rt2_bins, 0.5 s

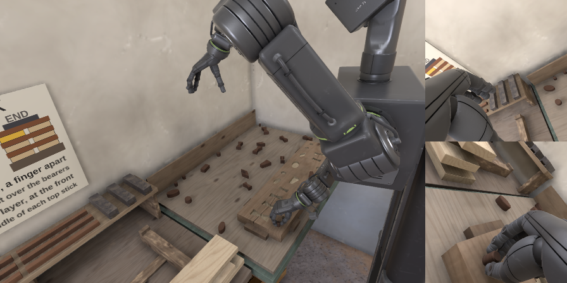R 271 -30 73, 14 -1 -99, 96 25 13, 8, tips 9 32 104, 18 53 106, 4 51 106, -9 34 55, -18 33 50. L 485 6 608, 0 0 -100, -100 0 0, 81, tips 13 10 103, 18 -89 104, 3 -90 105, -11 -90 102, -24 -88 86. Base. Camera 124 681 837, 42 -77 -47, -90 -42 -11

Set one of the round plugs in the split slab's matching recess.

0 128 128 138 128 128 128 185 128 118 129 128 136 127 128 137 127 128 128 128 128 128 128 128 128 128 128 128 128 0 128 128 128 128 128 128 128 128 128 128 128 128 128 128 128 128 128 128
